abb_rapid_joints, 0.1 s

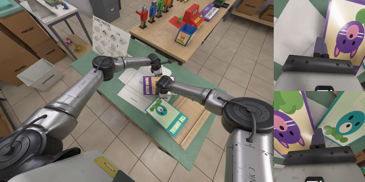R joints 91 2 -124 79 -89 65 138, 533 6 902, 8 -16 -98, -87 -50 2, 0. L joints 74 20 -93 56 -86 50 -29, 696 101 909, 24 -39 -89, -87 -50 -1, 0. Torso joints 399. Base. Camera 213 31 1527, 37 22 -90, 52 -86 0
T_ROB_R: MoveAbsJ [90.9,2.1,-123.9,79.3,-89.3,65.1,138.0], vmax, fine, tool0;
T_ROB_R: g_MoveTo 0.0;
T_ROB_L: MoveAbsJ [73.7,20.1,-92.8,56.1,-86.0,49.9,-28.6], vmax, fine, tool0;
T_ROB_L: g_MoveTo 0.0;
Set_torso [399.2];
Set_base [0.0,0.0,0.0];

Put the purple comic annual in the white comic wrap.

T_ROB_R: MoveAbsJ [89.3,-3.6,-122.7,74.6,-87.6,66.9,148.0], vmax, fine, tool0;
T_ROB_R: g_MoveTo 1.1;
T_ROB_L: MoveAbsJ [72.2,20.7,-90.0,53.4,-81.1,54.0,-43.2], vmax, fine, tool0;
